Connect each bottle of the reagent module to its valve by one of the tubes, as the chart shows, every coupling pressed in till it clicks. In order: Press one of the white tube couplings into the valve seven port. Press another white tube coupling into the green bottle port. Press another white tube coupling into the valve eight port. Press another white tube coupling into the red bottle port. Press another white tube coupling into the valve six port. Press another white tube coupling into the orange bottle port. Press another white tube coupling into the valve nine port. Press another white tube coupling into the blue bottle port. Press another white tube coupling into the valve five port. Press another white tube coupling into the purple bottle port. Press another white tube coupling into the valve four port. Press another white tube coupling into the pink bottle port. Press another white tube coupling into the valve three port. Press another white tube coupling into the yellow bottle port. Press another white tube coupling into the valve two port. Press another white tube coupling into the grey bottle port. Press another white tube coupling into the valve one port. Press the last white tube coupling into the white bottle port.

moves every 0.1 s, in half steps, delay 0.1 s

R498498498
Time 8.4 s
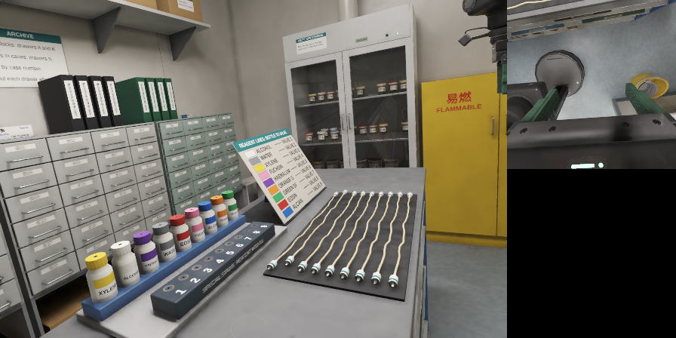C511 R667514453500600500556500583110e655432364

B502504501
B508515503
R496500496 B515529505
B521541507
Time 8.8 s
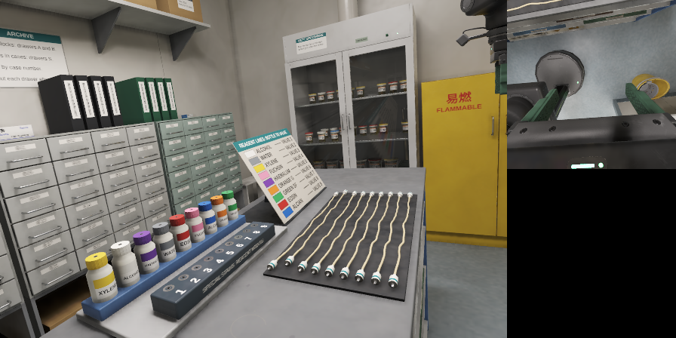C511 R663514451499600500555501583110e652432362

B525547509
B525548509
B522543508
B517533506
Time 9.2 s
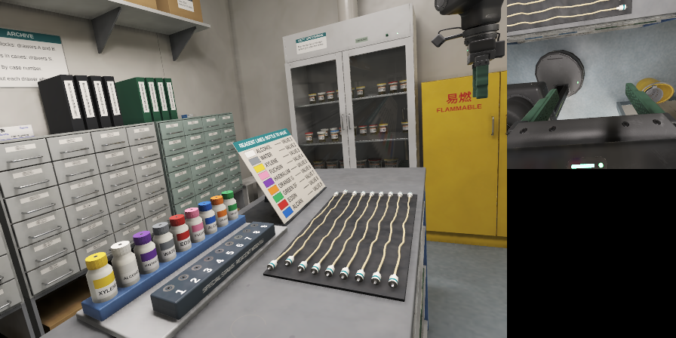C511 R639514439500600500553500585110e633432351

B510519503
hold
hold
hold
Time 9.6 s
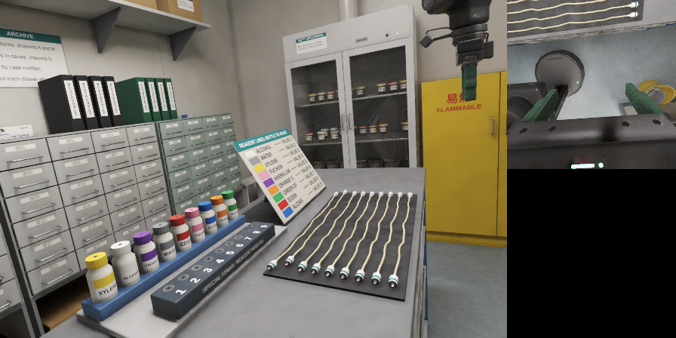C511 R631514435500600500552500585110e623432346

hold
hold
hold
hold
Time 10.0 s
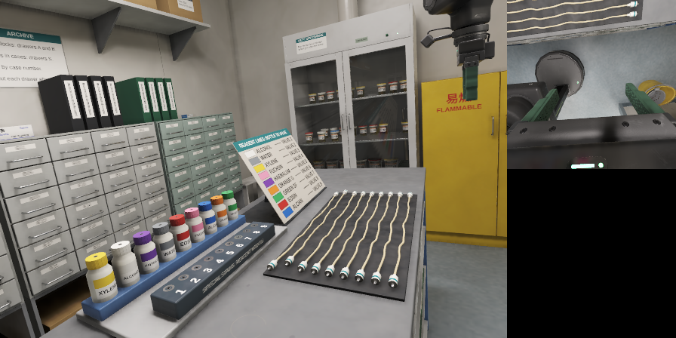C511 R632514435500600500552500585110e624432346

hold
R498504498e500506500
R498516498e500518500
R500530498e500532500
R500540498e500540500
R500550498e500542502
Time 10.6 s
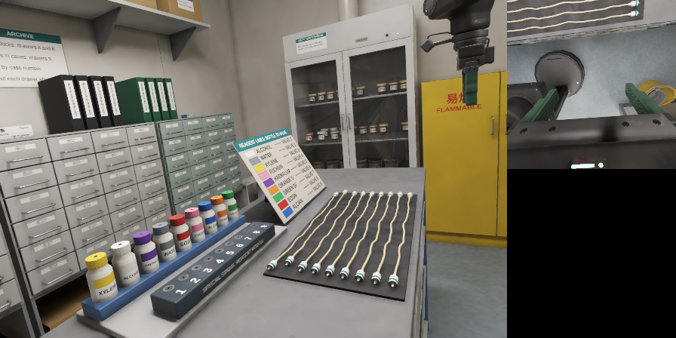C511 R631516435500600500552500585110e623436346

R498550498e500542502
R498546498e500542500
R498540498e500542500
R500538498e500542500
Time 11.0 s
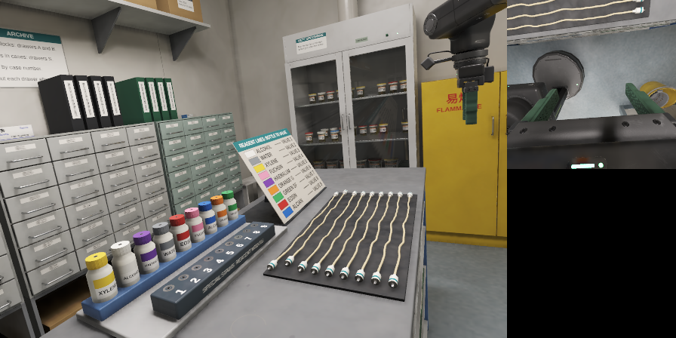C511 R632528435500600500552500585110e623445346

R500538498e500542498
R500542496e500542500
R498540496e500542500
R498540498e500542500
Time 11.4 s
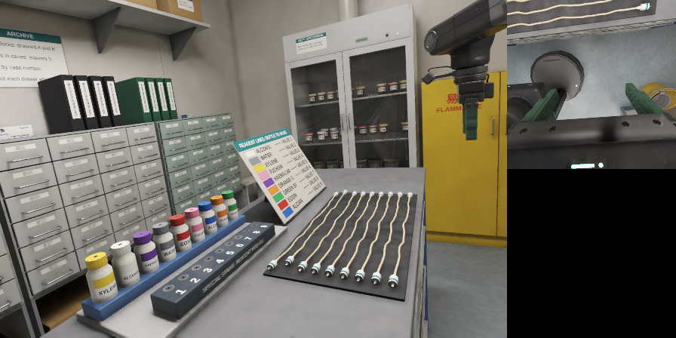C511 R632537435500600500552500585110e623454346

R498540498e500542500
R500540498e500542500
R500536498e500542500
R500528498e500542498
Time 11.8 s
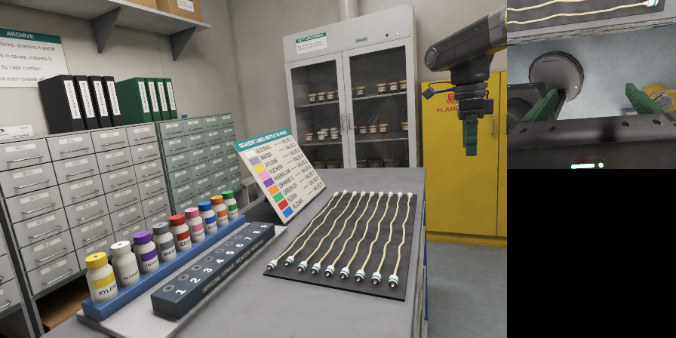C511 R631545435500600500552500585110e623464346

R498516498e500528498
hold
hold
hold
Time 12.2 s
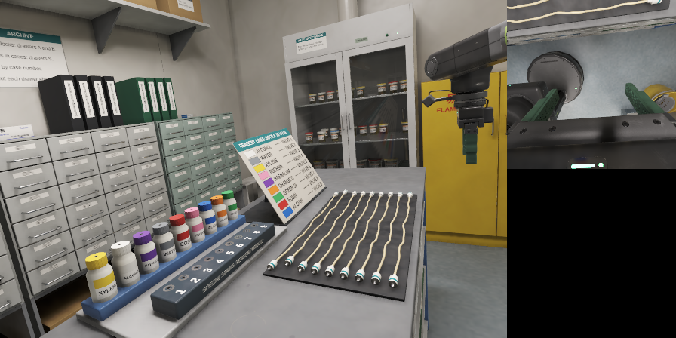C511 R631550435500600500552500585110e623469346

R500502498
hold
R494500498500502500460
R480500495496506498460
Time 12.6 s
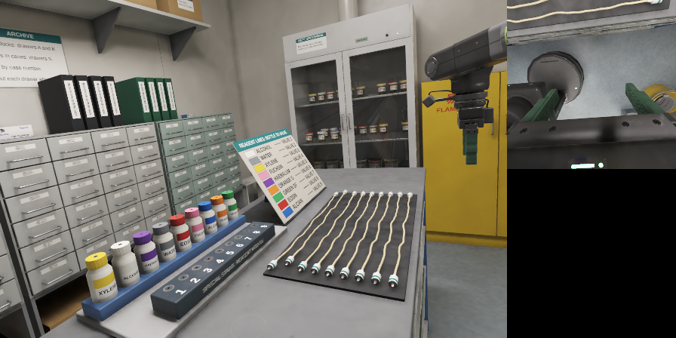C511 R632551435500600500552500585110e624469346

R460500492492512498460
R435500489486520497460
R417500488482528495460
R405500485482530495460
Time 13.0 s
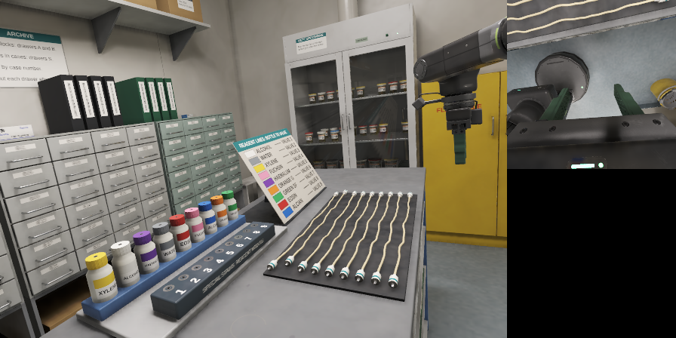C511 R623551434501600494560504580070e621470348

R401500485480532495463
R401500485480532495500
R401502487480532495500
R401502485478532497500
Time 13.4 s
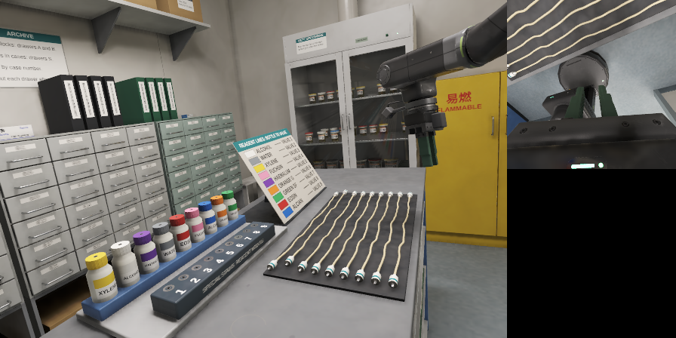C511 R605551431503598481576510565023e615472354

R401502485478532497500
R399502485480532497500
R399502487480532495500
R399504487480532495500
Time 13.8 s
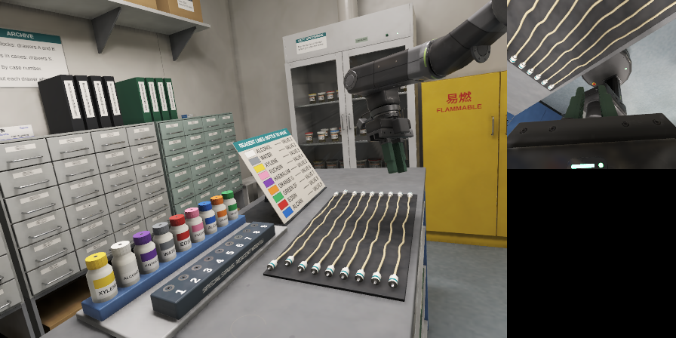C511 R581552428500593464590515540023e606476362

R399504487480532497500
R401504485480534497500
R401506487478534497500
R399508487478532497500
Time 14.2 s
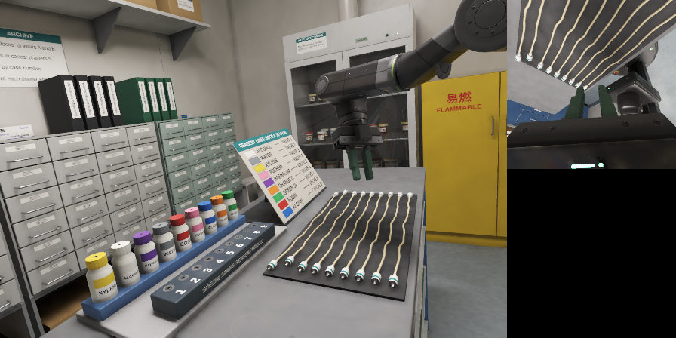C511 R559553425494587451598515514023e597481369

R399508487480532497500
R401508485480534497500
R401512485480534497500
R401518485480532497500
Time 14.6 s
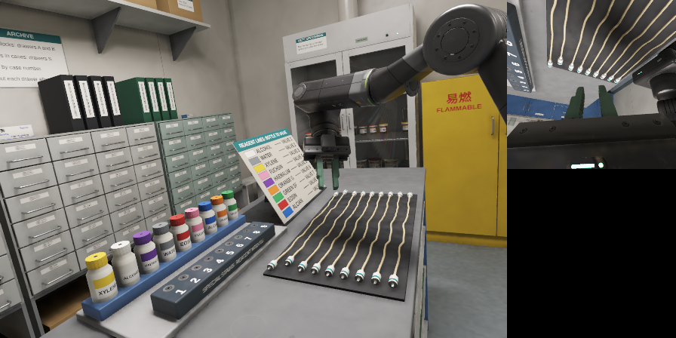C511 R537555422484579441599511488023e588488375

R405522483480532495500
R413528481480532497500
R429530482484528497500
R453526485488522499500
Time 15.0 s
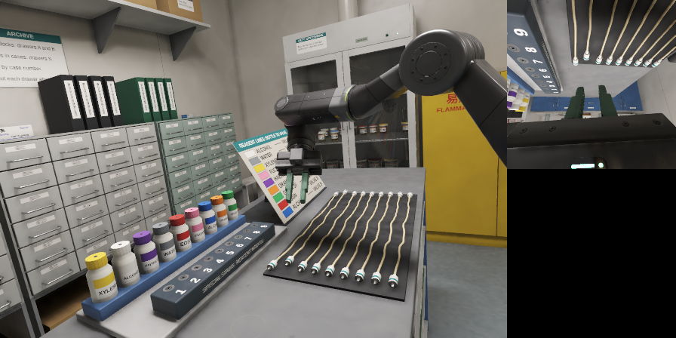C511 R516560419473571435593503465023e580495379

R473518489492514500500
hold
R498502498
hold
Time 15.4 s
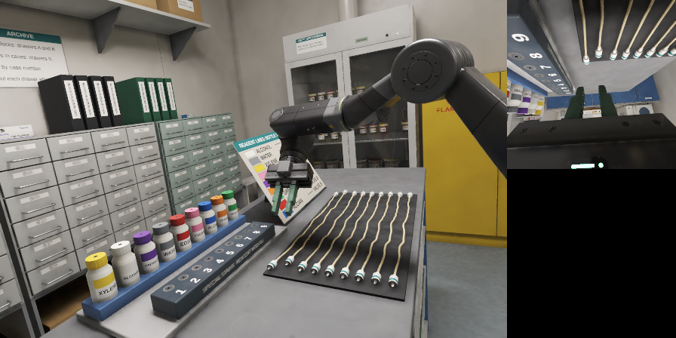C511 R509564416467567433589499455023e577497380

hold
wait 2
R502496496
hold
hold
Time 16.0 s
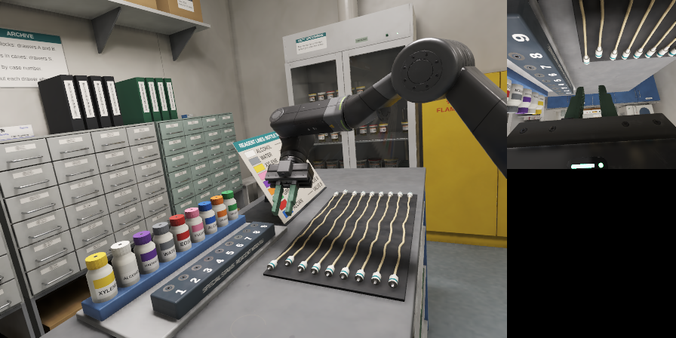C511 R509564416467567434589499455023e577496380

hold
R491512483500502500500
R480528469500504500500
R468548454500506500500
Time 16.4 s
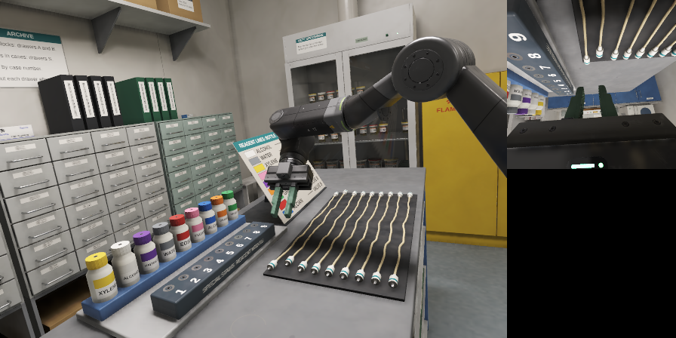C511 R507566414466567434589499454023e577496379

R465562450502508500500
R470566456502508500500
R480560467
R489550479500504500500
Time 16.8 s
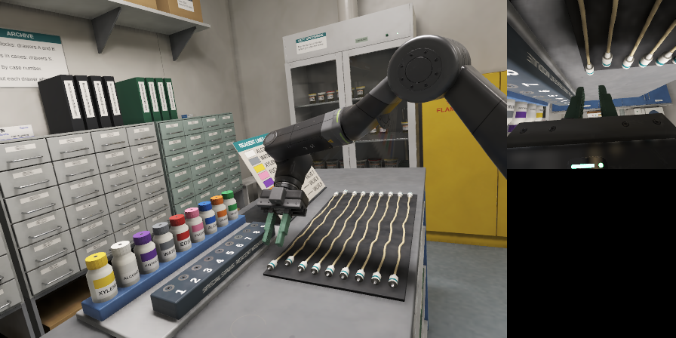C511 R501579405463567436586500449023e574496376

R495538490
R498526496
R500520498
hold
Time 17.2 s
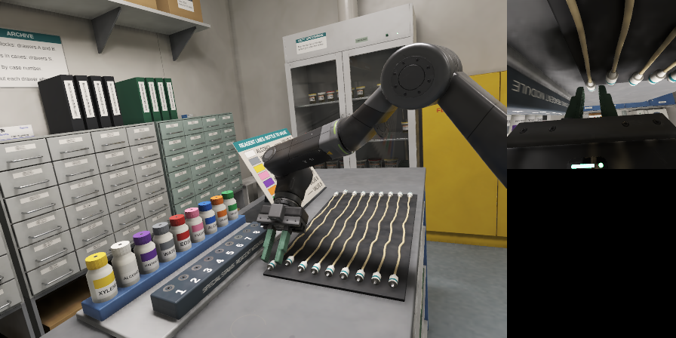C511 R499587403462567436586500448023e571498377

hold
R502498498500500500477
hold
hold
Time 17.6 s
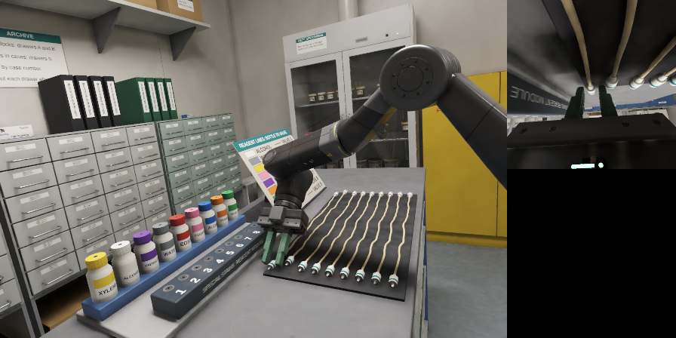C511 R499588403462567436585499448021e571499377

hold
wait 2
R500492500506496502500
R500486500512492503500
R502480500518488505500
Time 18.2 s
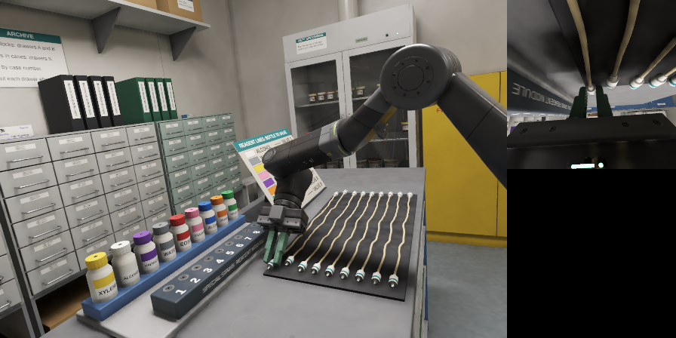C511 R499587403462568437587502450014e571499377

R502476502524482505500
R502474504528480505500
R500474506530478508500
R500474506532478508500
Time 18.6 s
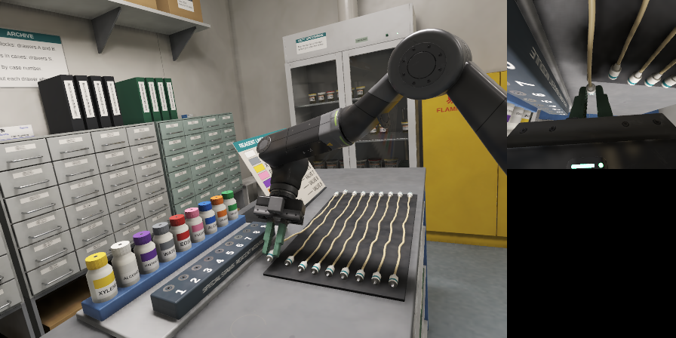C511 R499583404467577446592513463014e572495372

R500474508532478506500
R498474508530478506500
R495474510530478508500
R495474510532480508500
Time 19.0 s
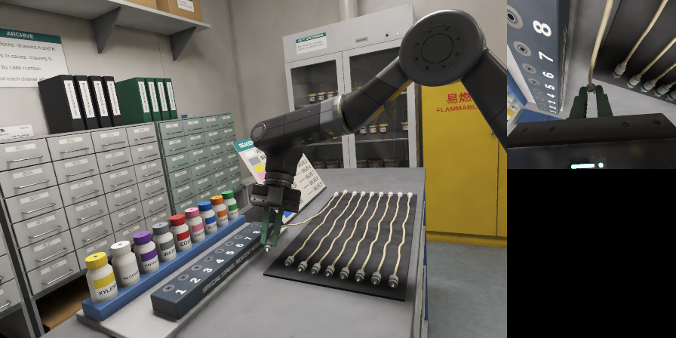C511 R499577406471587459596525484014e573491366

R495474510532480508500
R495476512530478508500
R493476514530478506500
R491476514532478506500
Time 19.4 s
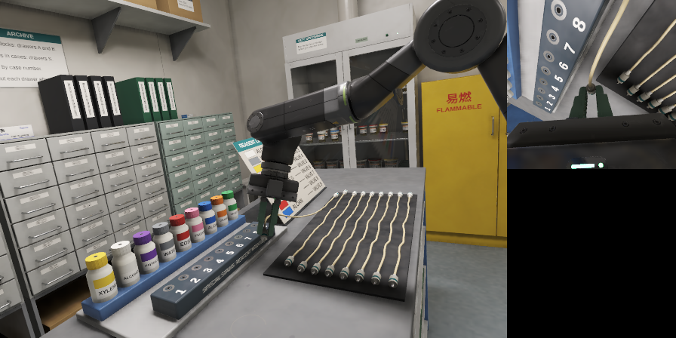C511 R497572409471592475595532506014e575487361

R491474516532478508500
R489476517530478508500
R487478517530480508500
R485480519532480508500
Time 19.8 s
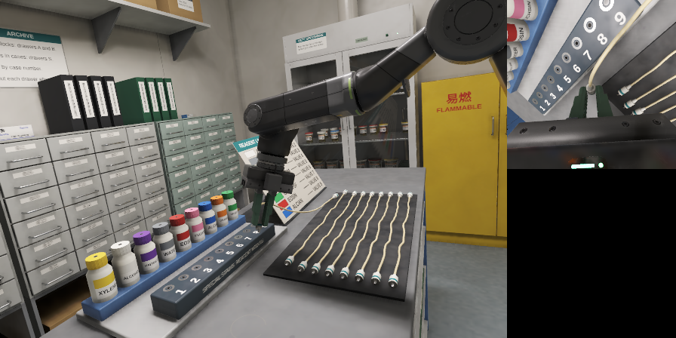C511 R495567413469595491590533529014e577484356

R485482519532478508500
R483488521530478508500
R481490523530478508500
R479496523532478508500
